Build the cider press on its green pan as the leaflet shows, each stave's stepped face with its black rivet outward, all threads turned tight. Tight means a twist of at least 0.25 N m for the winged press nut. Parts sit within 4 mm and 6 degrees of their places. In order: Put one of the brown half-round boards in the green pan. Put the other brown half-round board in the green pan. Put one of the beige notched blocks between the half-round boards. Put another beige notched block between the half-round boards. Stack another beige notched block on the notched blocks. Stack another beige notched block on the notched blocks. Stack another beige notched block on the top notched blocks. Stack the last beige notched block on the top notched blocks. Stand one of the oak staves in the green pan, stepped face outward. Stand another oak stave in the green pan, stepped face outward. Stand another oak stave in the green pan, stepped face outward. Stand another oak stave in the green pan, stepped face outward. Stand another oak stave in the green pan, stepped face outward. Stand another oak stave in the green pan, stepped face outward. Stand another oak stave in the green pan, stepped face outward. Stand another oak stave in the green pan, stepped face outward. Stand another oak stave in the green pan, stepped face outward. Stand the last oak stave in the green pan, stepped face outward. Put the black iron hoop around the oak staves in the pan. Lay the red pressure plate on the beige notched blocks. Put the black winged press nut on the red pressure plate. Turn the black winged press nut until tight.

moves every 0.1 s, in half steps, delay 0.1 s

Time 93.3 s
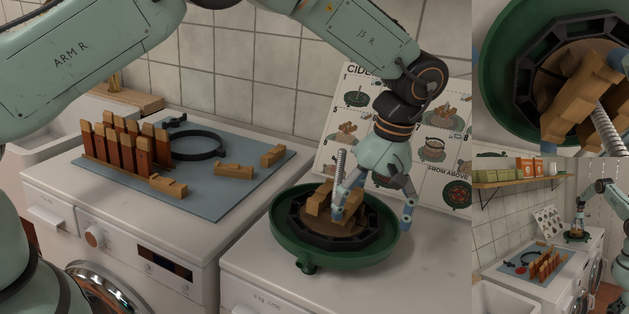C528 R558604401490599507418488555117t500426647i555530649m445529649e489505377

Ri498500500m502500500
Rt500499500i501501500m499501500
Rt500498500i502501500m498501500
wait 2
Ri501501500m500501500
Rt500502500i503503499m498503499
Rt500503500i503504498m497504498
Rt500503500i503504498m496504498
R500498500t500502500i503503499
R500494500m498502499
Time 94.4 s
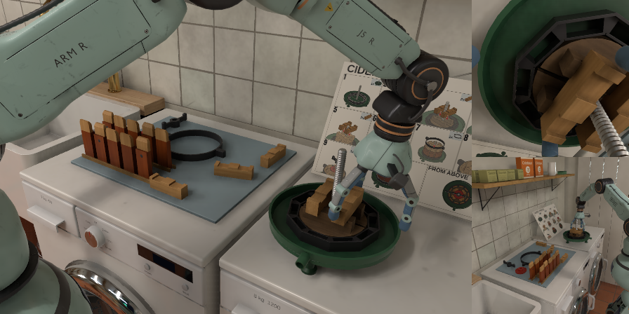C528 R558604401490599506418488555125t500427647i560534647m440534647e489505377

R500488500t500501500
R500478498m499501500
R500472498
R500470500
R500470502
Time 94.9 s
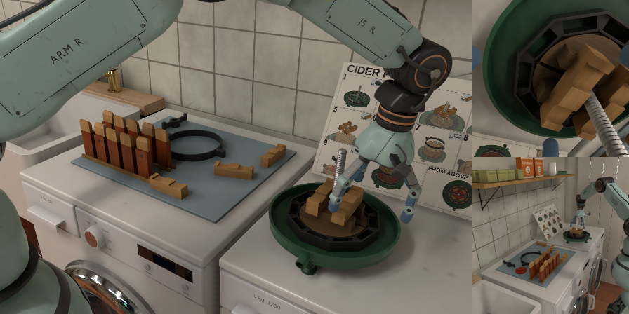C528 R558599401490599506418488555127t500428647i562536647m438536647e488503376

R500480500
R500494500
hold
hold
R494476507498510500500t500506500i496498500m505497500
R487454514498524502500t500512500i490495500m510494500
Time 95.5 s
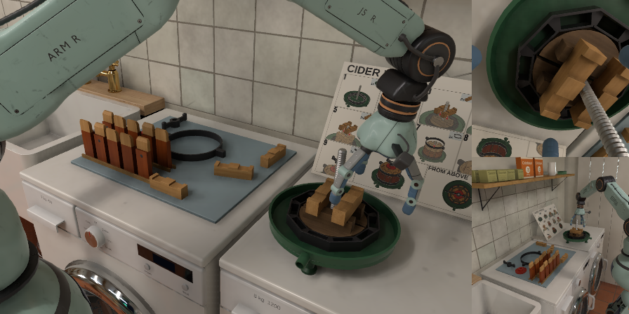C528 R558595401490599506418488555127t500428647i562536647m438536647e487502376

R479462522496542501500t500512500i491495500
R471480531493558503500t500508500i491495500m510494500
R468496536491568502500t500504500i491494500m510494500
R465506540491574502500t500503500i491494500m510494500
R461508541491576504500t500505500i490494500m510494500
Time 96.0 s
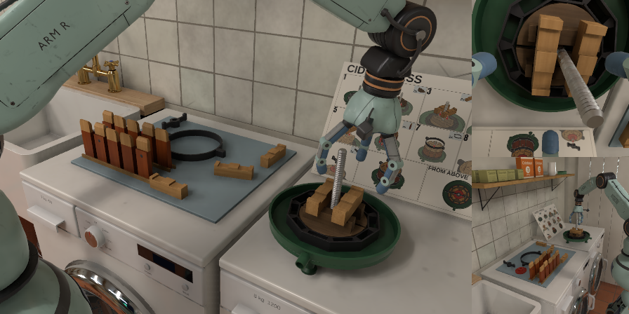C528 R552588408491599506449491585100t500441647i550529647m451528647e481495378

R463510539493576503500t500507500i490494500m510494500
R463510541493576503500t500508500i490494500m510494500
R463510541493576503500t500508500i490494500m511494500
R463510539493576503500t500510500i491495500m505498500
R463510539493576503500t500512500i495497500m505497500
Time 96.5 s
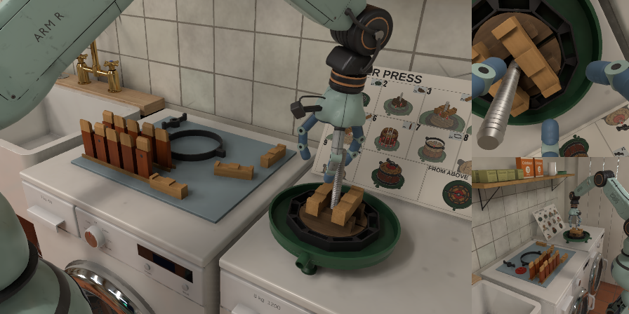C528 R542591419493600505519496598071t500451647i536521647m465520647e476492384

R463510541494578501500t500512500i496498500
R463510539494576501500t500502500i495497499m506496499
R463510541494576501500t500504498i490495497m509495497
R463510541494576501500t500503500i500500499m500501500
R463510539496578501500i502502500m497502500
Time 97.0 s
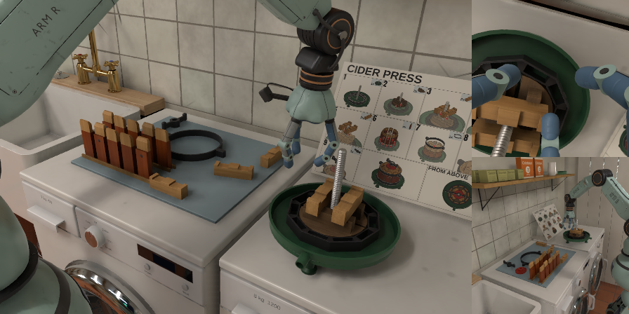C528 R532594431495600504580502560051t500462646i527516646m473515646e470490389

R463510539496578501500
R463510539496576501500
R463512541496576501500
R463512541496578501500
R463510539496578499500
